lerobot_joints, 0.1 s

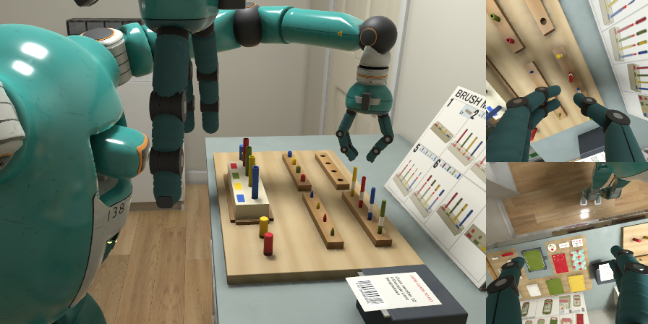R joints 130 104 -72 114 125 -115 -43, 321 -354 373, 0 0 -100, 0 100 0, 126, tips 0 -75 146, 12 74 147, -12 74 147. L joints 109 53 -83 71 -77 89 18, 593 194 166, -1 -1 -100, 93 -38 -1, 19, tips 0 18 146, 12 -17 147, -12 -18 147. Torso joints 448. Base. Camera 378 -688 493, -3 93 -37, 100 4 1
{"right_j1.pos": 130.0, "right_j2.pos": 103.8, "right_j3.pos": -72.2, "right_j4.pos": 113.6, "right_j5.pos": 125.2, "right_j6.pos": -115.3, "right_j7.pos": -43.3, "right_grip.pos": 100, "right_thumb_x.pos": 0.0, "right_thumb_y.pos": -74.9, "right_thumb_z.pos": 145.6, "right_index_x.pos": 11.5, "right_index_y.pos": 73.6, "right_index_z.pos": 146.7, "right_middle_x.pos": -11.5, "right_middle_y.pos": 73.6, "right_middle_z.pos": 146.7, "left_j1.pos": 109.4, "left_j2.pos": 53.4, "left_j3.pos": -83.1, "left_j4.pos": 70.6, "left_j5.pos": -77.2, "left_j6.pos": 88.8, "left_j7.pos": 18.1, "left_grip.pos": 15, "left_thumb_x.pos": 0.0, "left_thumb_y.pos": 18.2, "left_thumb_z.pos": 145.7, "left_index_x.pos": 11.5, "left_index_y.pos": -17.3, "left_index_z.pos": 147.0, "left_middle_x.pos": -11.5, "left_middle_y.pos": -17.9, "left_middle_z.pos": 146.7, "t1.pos": 447.5, "forward.pos": 0.0, "left.pos": 0.0, "turn_left.pos": 0.0}

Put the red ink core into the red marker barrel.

{"right_j1.pos": 130.0, "right_j2.pos": 103.9, "right_j3.pos": -72.2, "right_j4.pos": 113.6, "right_j5.pos": 125.2, "right_j6.pos": -115.3, "right_j7.pos": -43.3, "right_grip.pos": 100, "right_thumb_x.pos": 0.0, "right_thumb_y.pos": -74.9, "right_thumb_z.pos": 145.6, "right_index_x.pos": 11.5, "right_index_y.pos": 73.6, "right_index_z.pos": 146.8, "right_middle_x.pos": -11.5, "right_middle_y.pos": 73.6, "right_middle_z.pos": 146.8, "left_j1.pos": 108.1, "left_j2.pos": 51.6, "left_j3.pos": -83.5, "left_j4.pos": 67.5, "left_j5.pos": -78.3, "left_j6.pos": 87.3, "left_j7.pos": 16.4, "left_grip.pos": 15, "left_thumb_x.pos": 0.0, "left_thumb_y.pos": 18.3, "left_thumb_z.pos": 145.6, "left_index_x.pos": 11.5, "left_index_y.pos": -17.2, "left_index_z.pos": 147.0, "left_middle_x.pos": -11.5, "left_middle_y.pos": -17.8, "left_middle_z.pos": 146.7, "t1.pos": 447.5, "forward.pos": -0.2, "left.pos": 0.1, "turn_left.pos": 0.0}
